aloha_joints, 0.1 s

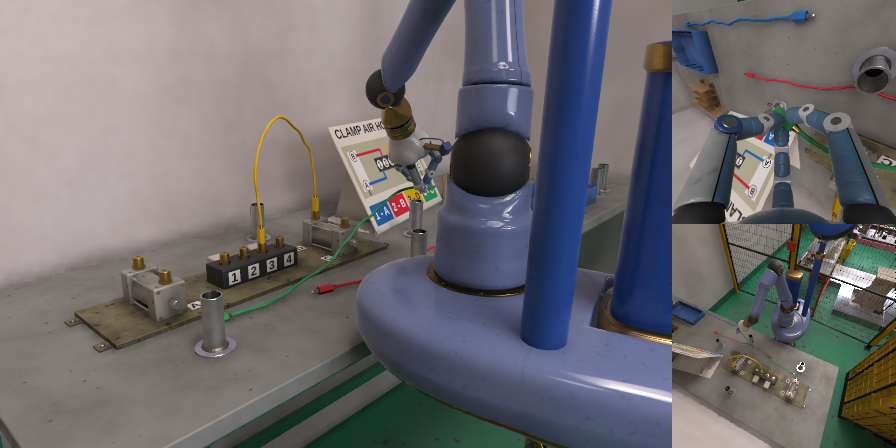R joints 75 12 43 135 -70 44 -27, 293 -321 175, -9 -58 -81, 62 60 -50, 6, tips 0 -9 141, 13 2 142, -11 3 142. Torso joints 591. Base. Camera -154 749 428, 51 -81 -29, -85 -53 -1
[1.306, 0.211, 0.754, 2.352, -1.216, 0.760, -0.470, 0.04, 0.000, -0.009, 0.141, 0.013, 0.002, 0.142, -0.011, 0.003, 0.142, 0.591, 0.000, 0.000, 0.000]

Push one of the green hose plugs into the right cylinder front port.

[1.470, 0.099, 0.752, 2.324, -0.930, 0.503, -0.710, 0.00, 0.000, -0.008, 0.141, 0.003, 0.001, 0.138, -0.001, 0.001, 0.137, 0.591, 0.000, 0.000, 0.000]
